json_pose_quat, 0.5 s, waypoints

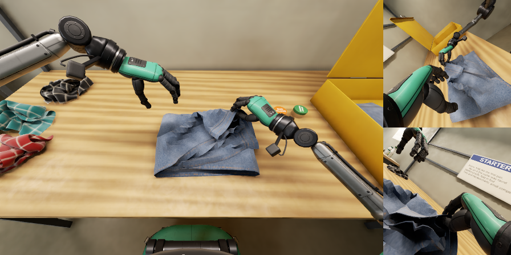R 523 -163 912, 58 45 -68, 54 41 73, 0, tips 15 41 123, 21 56 125, 4 55 125, -12 51 122, -28 53 109. L 470 90 1002, 2 -21 -98, -9 97 -21, 69, tips 15 -5 125, 21 -89 125, 4 -89 126, -13 -90 122, -27 -91 109. Base. Head 0 42. Camera 145 0 1272, 64 0 -77, 0 -100 0
{"right": {"position": [0.523, -0.163, 0.912], "rotation": [0.173, 0.406, 0.821, 0.362], "gripper": 0.000, "thumb": [0.015, 0.041, 0.123], "index": [0.021, 0.056, 0.125], "middle": [0.004, 0.055, 0.125], "ring": [-0.012, 0.051, 0.122], "little": [-0.028, 0.053, 0.109]}, "left": {"position": [0.470, 0.090, 1.002], "rotation": [0.004, -0.044, 0.994, -0.104], "gripper": 0.069, "thumb": [0.015, -0.005, 0.125], "index": [0.021, -0.089, 0.125], "middle": [0.004, -0.089, 0.126], "ring": [-0.013, -0.090, 0.122], "little": [-0.027, -0.091, 0.109]}, "base": [0.000, 0.000, 0.000], "head": [-0.001, 0.732]}

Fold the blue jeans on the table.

{"right": {"position": [0.535, -0.174, 0.926], "rotation": [0.174, 0.406, 0.821, 0.362], "thumb": [0.017, 0.056, 0.117], "index": [0.020, 0.046, 0.121], "middle": [0.004, 0.052, 0.123]}, "left": {"gripper": 0.070}}
